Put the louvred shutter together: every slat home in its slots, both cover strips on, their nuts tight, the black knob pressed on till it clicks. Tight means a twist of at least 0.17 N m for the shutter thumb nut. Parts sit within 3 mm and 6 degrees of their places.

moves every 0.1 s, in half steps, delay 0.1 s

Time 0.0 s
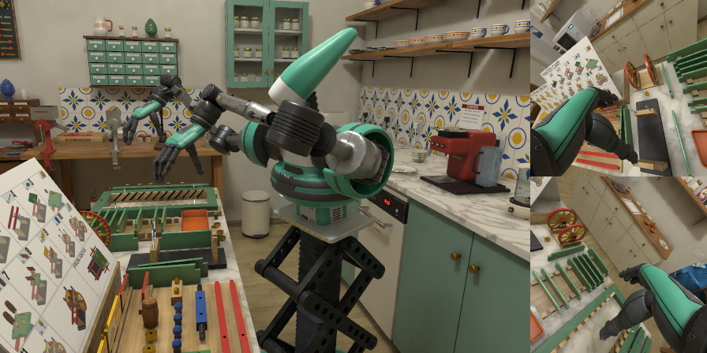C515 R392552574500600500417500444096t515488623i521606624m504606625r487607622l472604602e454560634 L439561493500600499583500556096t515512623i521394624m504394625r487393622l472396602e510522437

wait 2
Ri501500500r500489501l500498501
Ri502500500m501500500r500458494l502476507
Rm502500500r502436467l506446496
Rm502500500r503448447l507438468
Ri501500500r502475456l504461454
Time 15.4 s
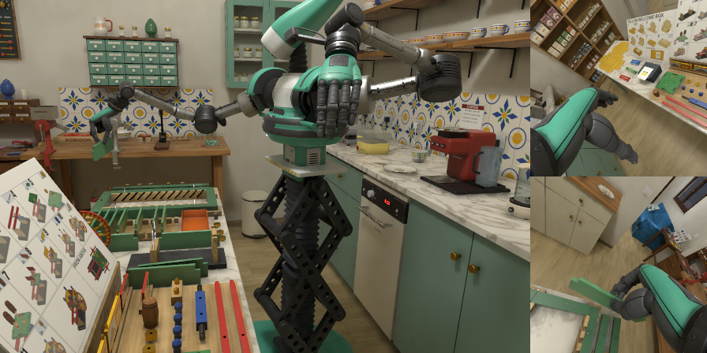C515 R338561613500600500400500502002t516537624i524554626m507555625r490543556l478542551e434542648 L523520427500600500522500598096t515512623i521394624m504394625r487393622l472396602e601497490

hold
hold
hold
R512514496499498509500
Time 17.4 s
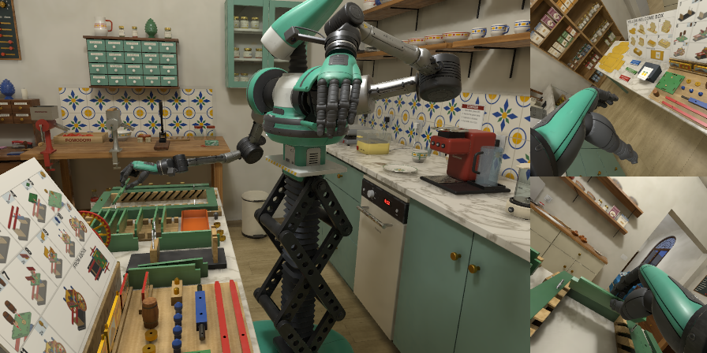C515 R363602601434574489428433483002t516537624i524554626m507555625r490543556l478542551e480576662 L523520428500600500522500598096t515512623i521394624m504394625r487393622l472396602e602497490

hold
hold
R503500499493496503500
R504502500490492505500
R504506500493492503500
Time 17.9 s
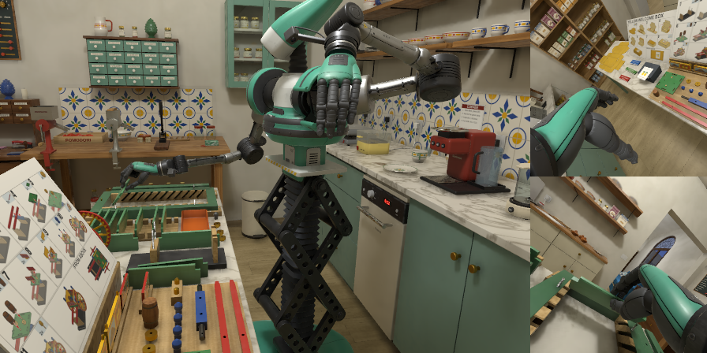C515 R363602601433573488428432484002t516537624i524554626m507555625r490543556l478542551e480577661 L523520428500600500522500598096t515512623i521394624m504394625r487393622l472396602e602497490

R502508501501496503500
R501510498503500502500
R499512497504502500500
R498508496504502500500
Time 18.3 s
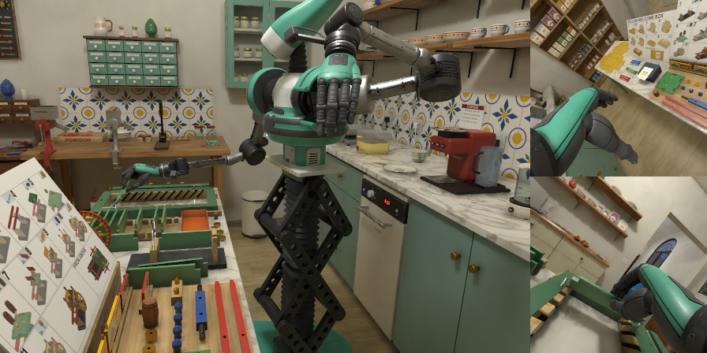C515 R363604601432572484430430483002t516537624i524554626m507555625r490543556l478542551e483578660 L523520428500600500522501598096t515512623i521394624m504394625r487393622l472396602e602497490

R497508493504504500500
R498506492
R501502491502504501500
R500502496497502501500
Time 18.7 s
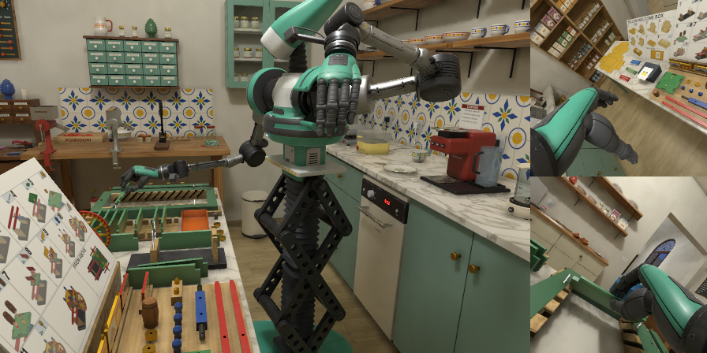C515 R363606600432572488430431482002t516537624i524554626m507555625r490543556l478542551e483579657 L522520428500600500522500598096t515512623i521394624m504394625r487393622l472396602e602497490

R500504500494500499500
R499506502492500498500
R498506503492500498500
R493508503494498499500
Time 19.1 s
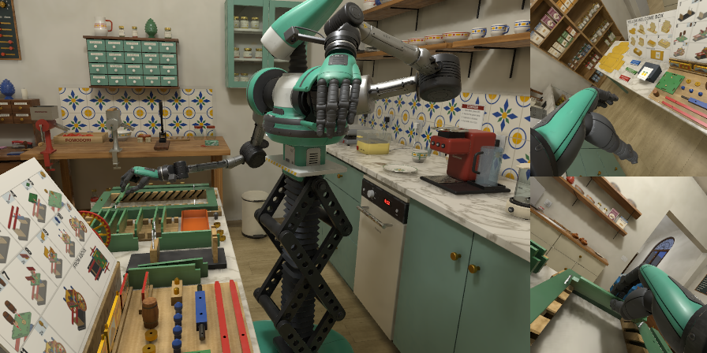C515 R363606600432572486430431485002t516537624i524554626m507554625r490543556l478542551e483580656 L523520428500600500522501598096t515512623i521394624m504394625r487393622l472396602e601497490

R489510503496496500500
R485512502496496502500
R481518500495496504500
R478522501
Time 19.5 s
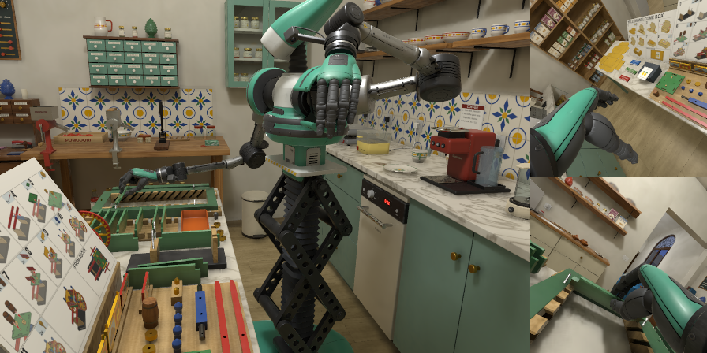C515 R361608600433572482430430486002t516537624i524554626m507555625r490543556l478542551e483580654 L523520428500600500522501598096t515512623i521394624m504394625r487393622l472396602e602497490

R477524500500500504500
R479520499
R485516498
R491508499499500502500
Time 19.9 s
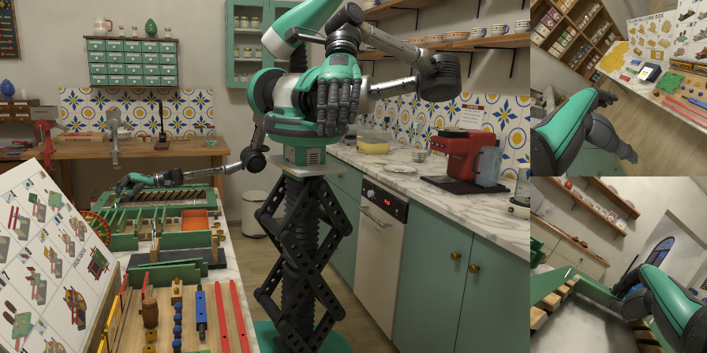C515 R357613600431570480432428486002t516537624i524554626m507554625r490543556l478542551e484583644 L523520428500600500522501598096t515512623i521394624m504394625r487393622l472396602e602497490

hold
hold
hold
hold
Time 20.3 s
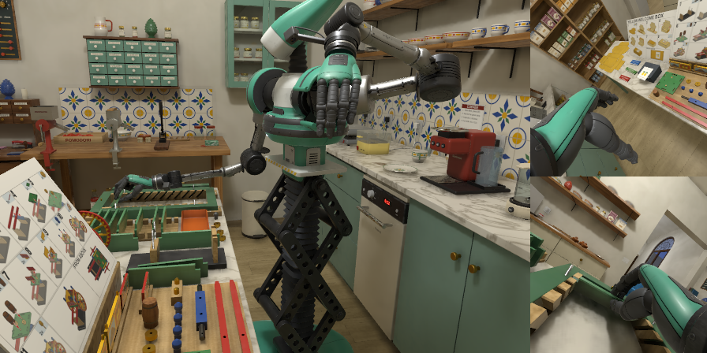C515 R356614599431569480432428486003t516536624i524554626m507554625r490543556l478542551e484584640 L523520428500600500522500598096t515512623i521394624m504394625r487393622l472396602e601497490

R500500500
Rt501510497i499496498m499496498
R500498500t500503499i500499499m500499499
R502498501t500499500i500501500m500501500
R502496501t500499500i500501500m500501500
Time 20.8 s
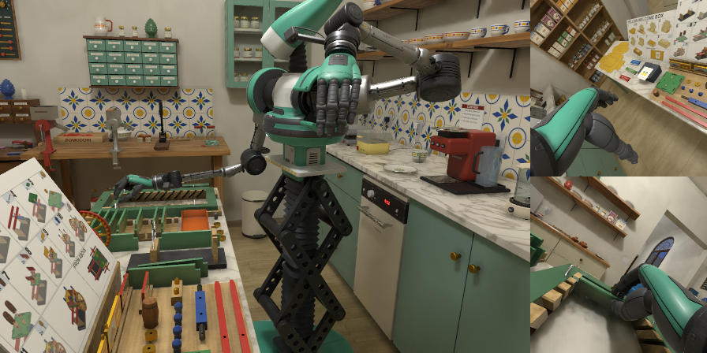C515 R356614599431569480432428486003t516536624i524554626m506554625r490543556l478542551e484584640 L523520428500600500522500598096t515512623i521394624m504394625r487393622l472396602e601497490

R504494500t500498500i500502500m500502500
R517482503t500498500i500503500m500503500e501492548
R528468501501500498500e499484574
R525452485501500494500t500498500i500503500m500503500e474468592
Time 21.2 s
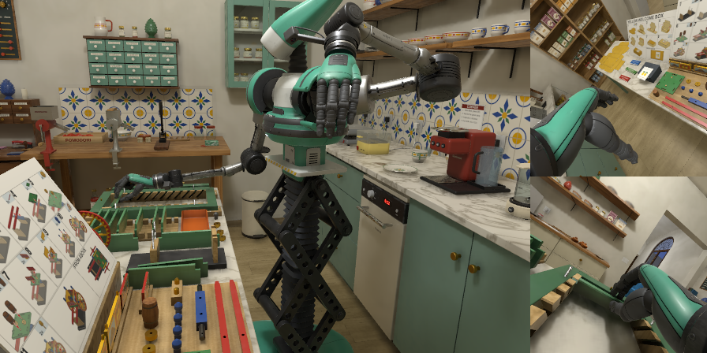C515 R358613599431569480432428487008t516533625i524556626m506557625r490543556l478542551e484584644 L522520428500600500522500598096t515512623i521394624m504394625r487393622l472396602e601497490

R517446461502500485500t500499500i500504500m500503500r500499502l500499501e447458580
R505450430507500474500t500501500r500498506l501498505
R500462404509500466500t500501500i500502500r500499505l500499504
R497472390512500461500r500499503l500499503
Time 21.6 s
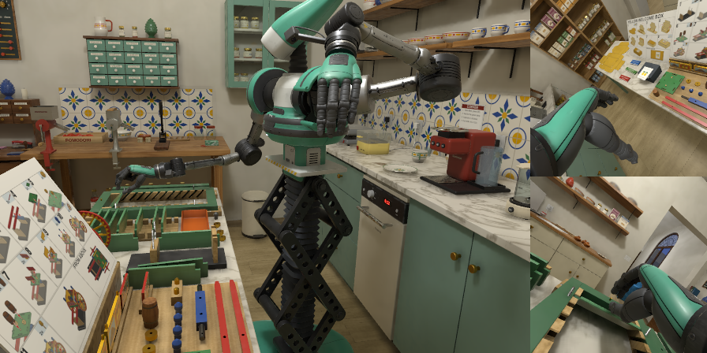C515 R361603593437575482426434486013t516532625i524561626m507560625r490542558l478540552e475576658 L523520428500600500522501598096t515512623i521394624m504394625r487393622l472396602e601497490

R497480386511500460500r501498504l501498503
R494488386511500460500
R494492386511500460500r500499503l501499503
R494496386512500461500r500500502
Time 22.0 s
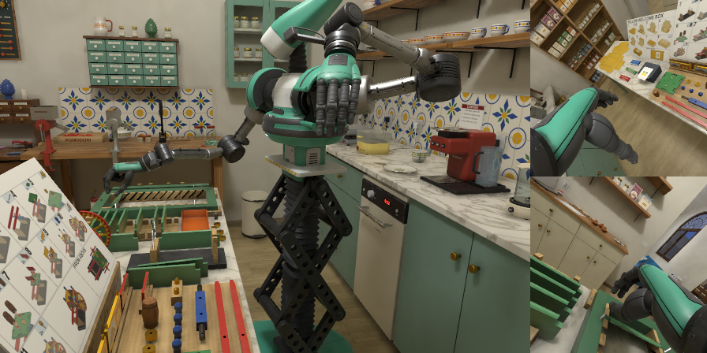C515 R361599571459590488411457483013t516533625i524561626m507561625r490539564l479538557e458572645 L522520428500600500522501598096t515512623i521394624m504394625r487393622l472396602e601497490

R493496388511500462500
R494502391508502463500r500501501l500501501
R494506395509502466500
R495512415508502472500
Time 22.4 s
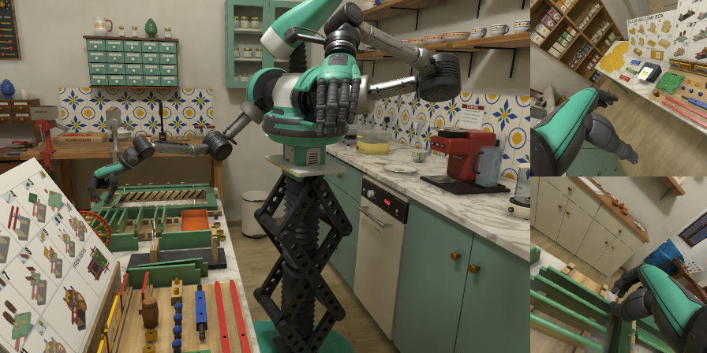C515 R361600549485599496403484481013t516533625i524561626m507561625r490540565l479538559e447564620 L522520428500600499522501598096t515512623i521394624m504394625r487393622l472396602e601497490

R497512440505500480500
R499510471
hold
hold
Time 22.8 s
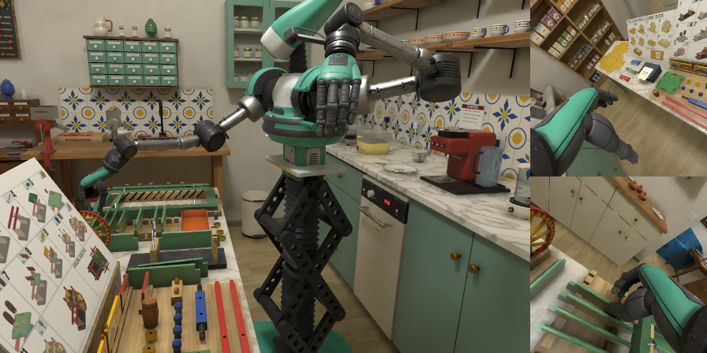C515 R361602535500600500402500481013t516533625i524561626m507561625r490540566l479539559e444552602 L522520427500600500522500598096t515512623i521394624m504394625r487393622l472396602e602497490

R498500503500502500500
hold
R500500500500500500500
R500508500
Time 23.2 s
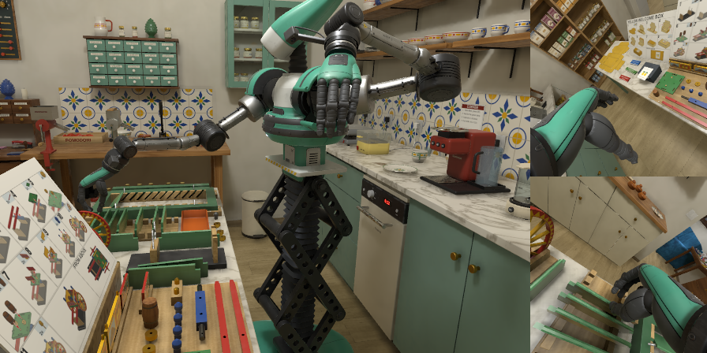C515 R361602536500600500402500481013t516533625i524561626m507561625r490540566l479539559e444551602 L523520428500600500522501598096t515512623i521394624m504394625r487393622l472396602e602497490

R502520501
R503528499
R503526499
R500522500
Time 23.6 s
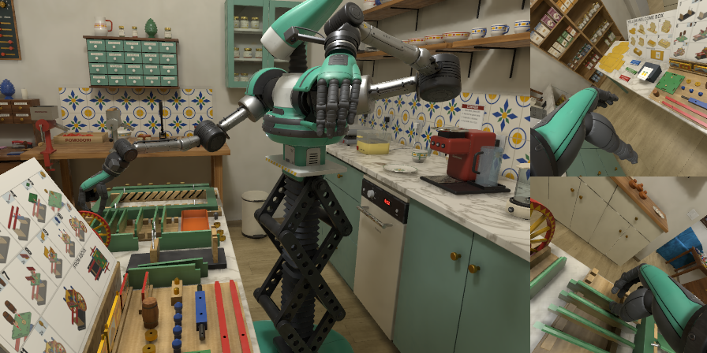C515 R361606536500600500402500481013t516533625i524561626m507561625r490540566l479539559e444552602 L523520428500600500522500598096t515512623i521394624m504394625r487393622l472396602e601497490

R500518500
R500514500t499505500i500494500m500495500
R503508499
Rt500505500i500494500m500495500
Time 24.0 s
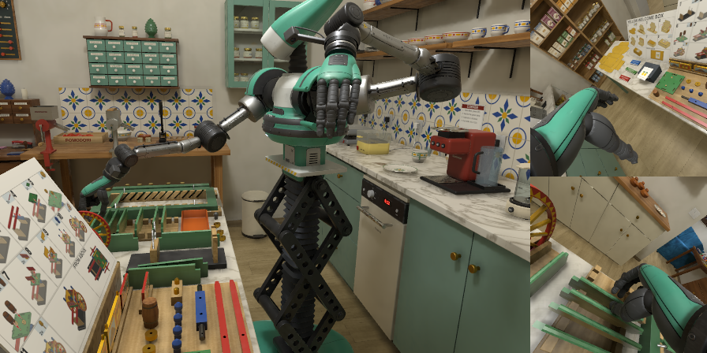C515 R361610536500600500402500481012t515534625i524560626m507560625r490540566l479539559e445552601 L522520428500600500522500598096t515512623i521394624m504394625r487393622l472396602e601497490

R502498501t500505500i500494500m500495500
R502498501t501503499i499498499m500499499
Rt501508497i499496498m499497498r500500499l500500499
R502488501t501513495i498495497m499496497r500500497l501500497
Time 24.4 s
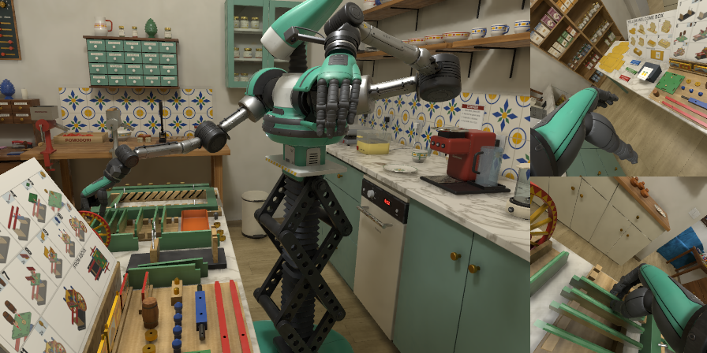C515 R362610536500600500402500481004t515536625i524555627m507555626r490540566l479539559e445553601 L523520428500600500522500598096t515512623i521394624m504394625r487393622l472396602e601497490

R500464500t501514495i499493498m499495498
R502438508499500502500i498493497m500494497r500500497
R506420525499500506500r500500497l501501498e492518547
R510428553498500515500l501500498e499538579
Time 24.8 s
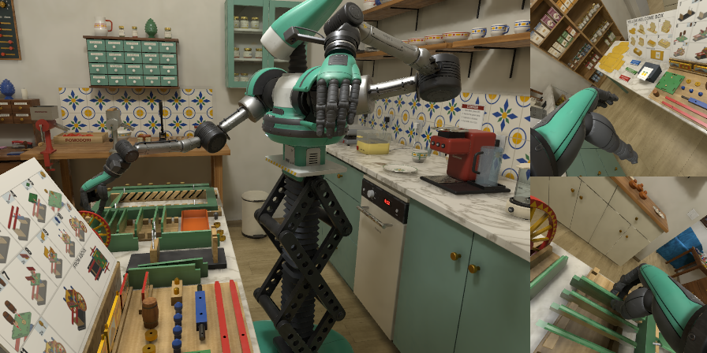C515 R362604536499600500402499481003t515538624i524555626m506556625r490540563l479539556e445553603 L522520428500600500522500598096t515512623i521394624m504394625r487393622l472396602e601497490

R516452582497498524500r500500497l500500498e508552610
R519478603496498530500i499493498r500500497l500500498e521558630
R522492610496498533500e534552636
R522500610496500533500r500501497l500501498
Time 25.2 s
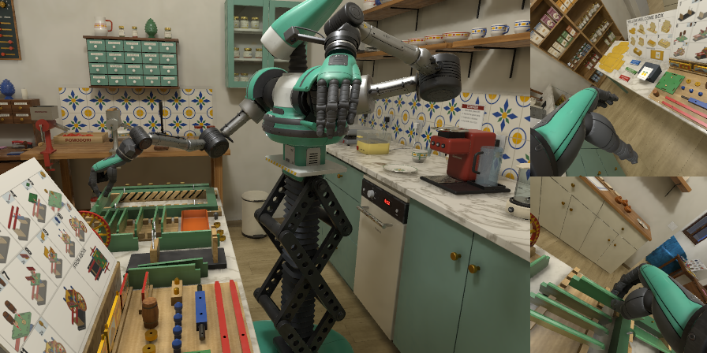C515 R363593550484599497403484481002t514538624i523555625m507555625r491540559l479539554e446563623 L522520428500600500522500598096t515512623i521394624m504394625r487393622l472396602e601497490

R522504610496500533500
R521508609496500533500
R521512609494500534500r499501499l500501499
R521514609494498534500
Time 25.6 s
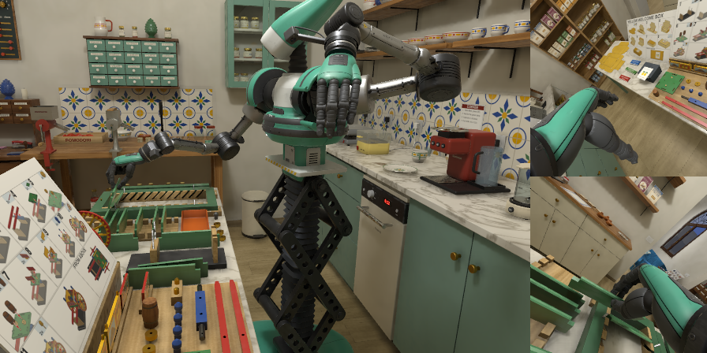C515 R367592571461592495410461482002t514538624i524555626m507555625r491541557l479540552e456569648 L522520428500600500522500598096t515512623i521394624m504394625r487393622l472396602e602497490

R521516609495498535500e570490604
R517520602496500533500r500502499l500501499
R515528591497500528500
R512538568496500521500
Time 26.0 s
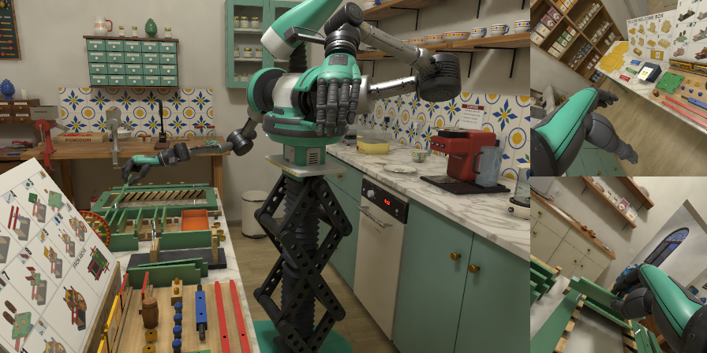C515 R370595593441580491421441482002t514538624i524555626m507555625r490542556l478541551e470569669 L523520428500600500522500598096t515512623i521394624m504394625r487393622l472396602e601497490

R507544539500500512500
R503538514500500504500
R500520504
hold
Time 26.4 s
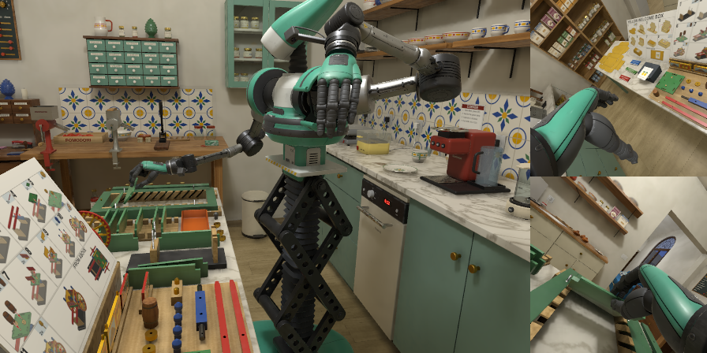C515 R371602602434574490428433483002t514538624i524555626m507555625r490543556l478542550e479570672 L523520428500600500522500598096t515512623i521394624m504394625r487393622l472396602e602497490

hold
hold
R496498500497502501500
R492498502493504503500
R493502500496504502500
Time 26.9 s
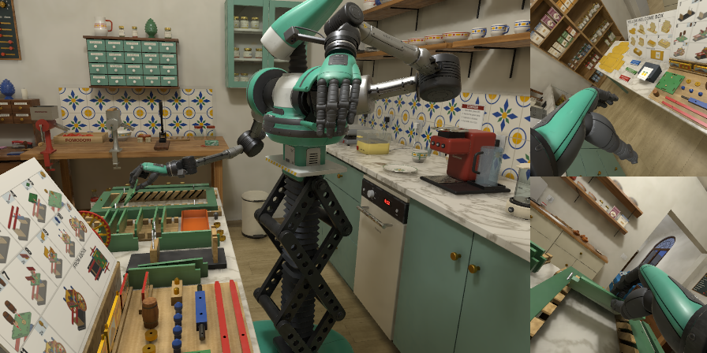C515 R371603602433574490428433484002t514538624i524555626m507555625r490543556l478542550e480571671 L523520428500600500522501598096t515512623i521394624m504394625r487393622l472396602e601497490

R498508499
R499510497503500502500
R499512497503500502500
R498510496504502500500e495502492
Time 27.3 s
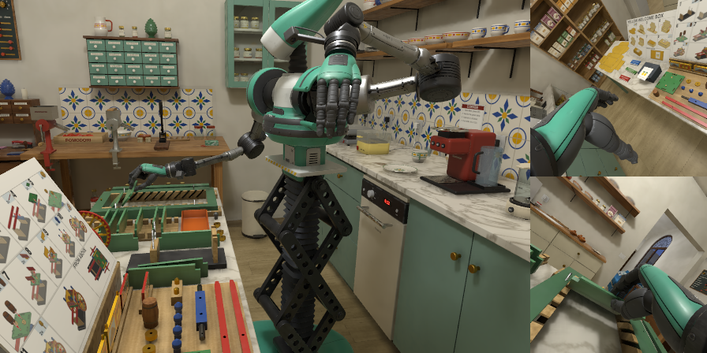C515 R370604602432573490429432485002t514538624i524555626m507555625r490543556l478542550e481572669 L522520428500600500522500598096t515512623i521394624m504394625r487393622l472396602e601497490

R499506495504504500500e494504491
R498504492504504500500e495504490
R501504491502504501500e498508487
R500502496497502501500
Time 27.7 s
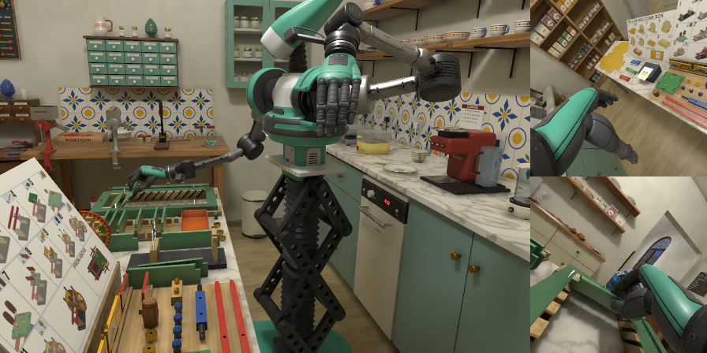C515 R370606601432573493429432485002t514538624i524555626m507555625r490543556l478542550e480573667 L522520428500600500522500598096t515512623i521394624m504394625r487393622l472396602e601497490

R500506500494500499500
R499506502492500498500
R498506503492500498500
R495506501494498499500
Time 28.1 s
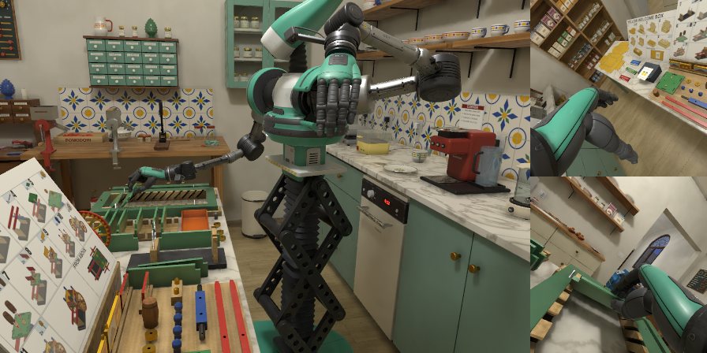C515 R370606601432573492428432487002t514538624i524555626m507555625r490543556l478542550e480574666 L523520428500600500522501598096t515512623i521394624m504394625r487393622l472396602e601497490

R491510504496496500500
R485514502495496501500
R481520500496496502500
R479522499498498503500
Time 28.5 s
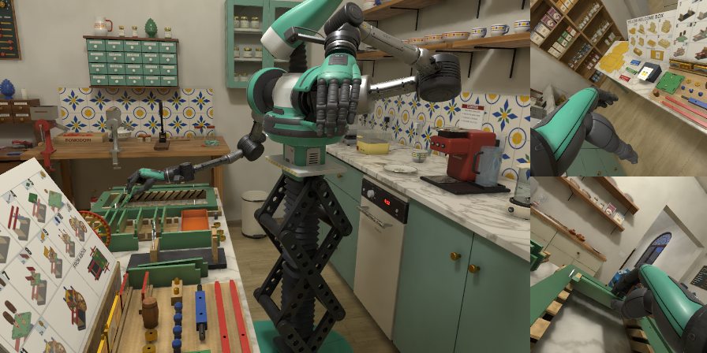C515 R368609601433573487428431489002t514538624i524555626m507555625r490543556l478542550e480574666 L523520428500600500522500598096t515512623i521394624m504394625r487393622l472396602e602497490

R479524499498500503500
R479520499498500503500
R485516498
R491508499
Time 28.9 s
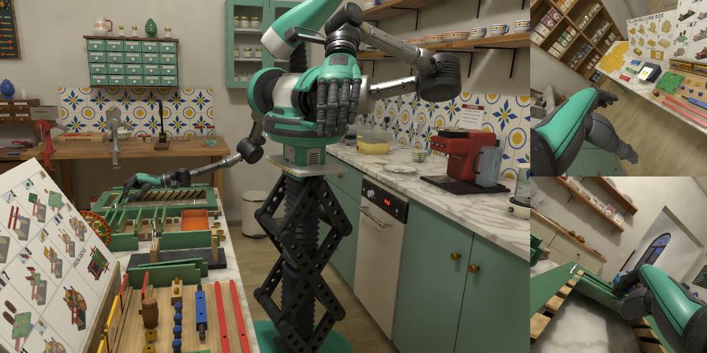C515 R364613601431571486430430489002t514538624i524555626m507555625r490543556l478542550e480577661 L523520428500600500522501598096t515512623i521394624m504394625r487393622l472396602e602497490

hold
hold
hold
hold
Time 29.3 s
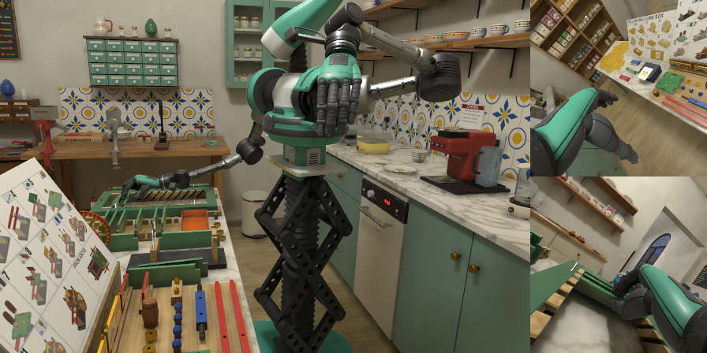C515 R363614600431571485430430489002t514537624i524554626m507555625r490543556l478542550e479577660 L523520428500600500522500598096t515512623i521394624m504394625r487393622l472396602e602497490

R500498500t501507498i499497499m500498499
Rt501500500i500501500m500499500
R502498501t500499500m500501500
R503494502t500499500i500502500m500502500
R517482503t500499500i500502500m500503500
R525468501t500501500i500499500m500500499
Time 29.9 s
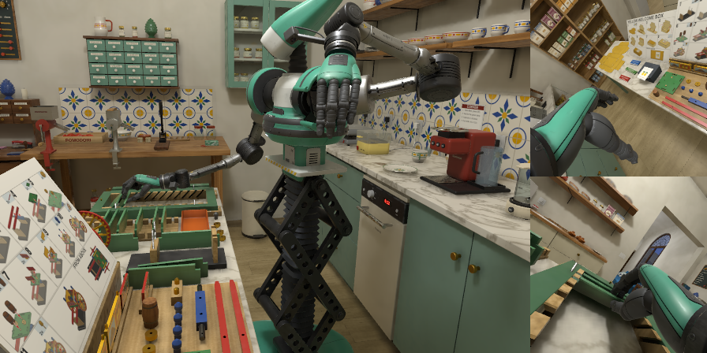C515 R364614601431571485430430489006t515535625i524556626m507556625r490543556l478542550e479577660 L522520428500600500522500598096t515512623i521394624m504394625r487393622l472396602e601497490

R525452485500500496500t500497500i500503500m500503500
R516446465503500488500t500498500i500505500r500498502l500499502e472478523
R506450433506500475500i500505500r500499504l500499503e441478501
R498462407508498467500r500498507l501498506e423484469
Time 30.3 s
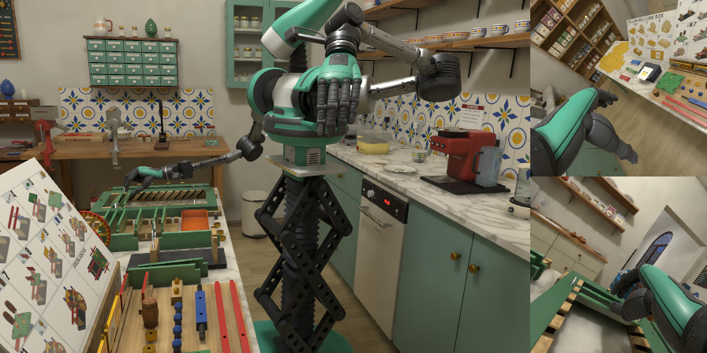C515 R368604597434574486426433489012t514533625i524560626m507560625r490542557l478541551e479574665 L523520428500600500522501598096t515512623i521394624m504394625r487393622l472396602e601497490

R496474387510498461500l501499503e418492438
R495482385510498461500r500499503
R495486385510498461500r500500502l500500502
R496488387508496460500r500500502
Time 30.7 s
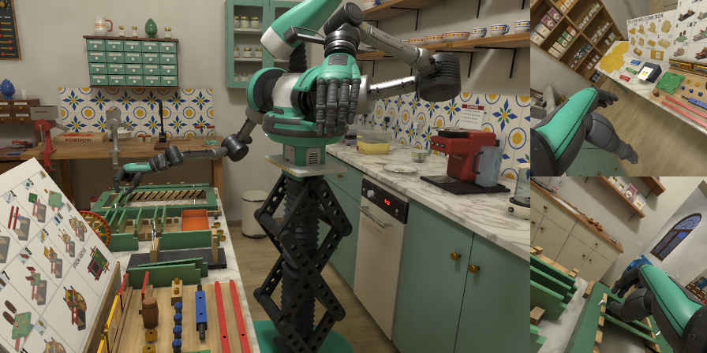C515 R368600578452587491414452486013t514533625i524561626m507560625r490541562l479540555e464572654 L522520428500600500522501598096t515512623i521394624m504394625r487393622l472396602e601497490

R494490386508498460500
R493496388508498460500r500500502l500500502
R493502388508498463500
R494508395507498465500r500499501
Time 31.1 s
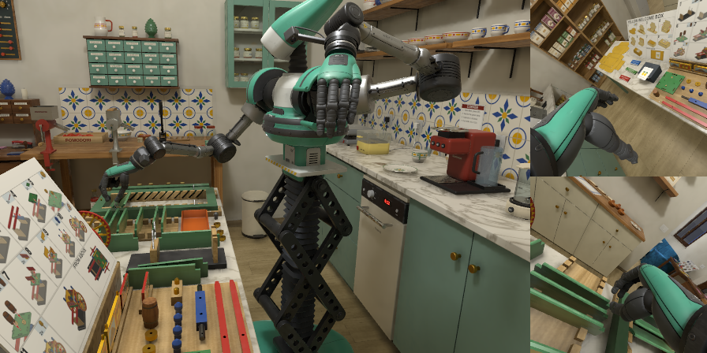C515 R368600553482598496403481482013t515533625i524561626m507560625r490541565l478540558e452569630 L523520428500600499522501598096t515512623i521394624m504394625r487393622l472396602e602497490

R495514415505500473500r500499501
R498516442504500482500l501499501
R498512473501500491500
R498502492499500497500
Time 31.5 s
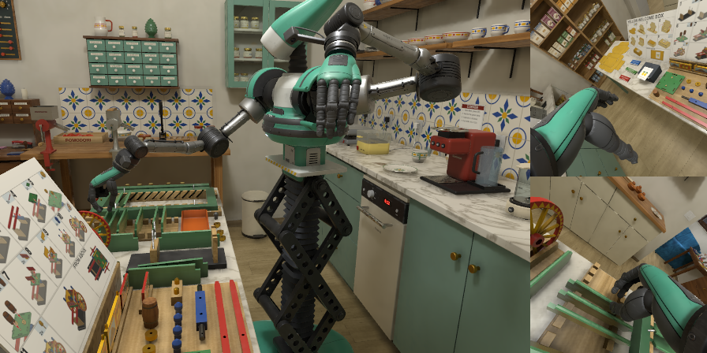C515 R368602538499600500402499481013t515533625i524561626m507560625r490540566l478540559e446559609 L522520427500600500522500598096t515512623i521394624m504394625r487393622l472396602e602497490

R498500503
hold
hold
hold
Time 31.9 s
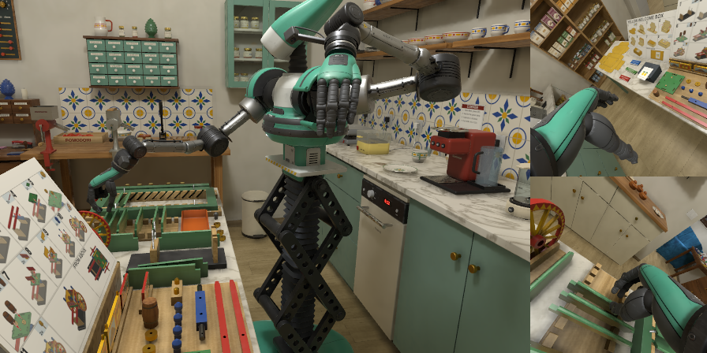C515 R368603537500600500402500481013t515533625i524561626m507560625r490540566l479539560e446558608 L523520428500600500522501598096t515512623i521394624m504394625r487393622l472396602e602497490

R500514500
R500524500
R500528500
R498520499
